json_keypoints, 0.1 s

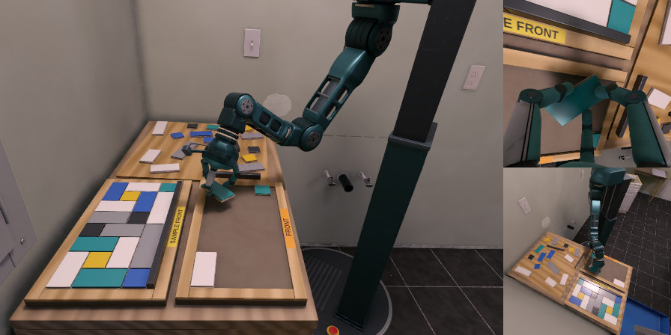R 322 431 81, 27 -7 -96, 27 -95 14, 44, tips 0 -33 153, 20 11 150, -30 18 152. Base. Camera -156 1027 565, 45 -75 -49, -84 -54 6
{"arm": {"points": [289.3, 438.6, 195.9, 313.0, 461.3, 76.1, 330.4, 400.3, 85.1], "thumb": [0.0, -33.3, 152.6], "index": [19.7, 11.3, 149.6], "middle": [-30.3, 17.5, 152.4]}, "base": [0.0, 0.0, 0.000]}

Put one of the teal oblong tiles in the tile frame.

{"arm": {"points": [246.1, 473.4, 197.0, 267.8, 493.9, 78.1, 289.3, 449.8, 84.8], "thumb": [0.0, -25.6, 150.6], "index": [19.5, 11.3, 149.7], "middle": [-20.5, 11.6, 149.6]}, "base": [-0.1, 0.0, 0.000]}
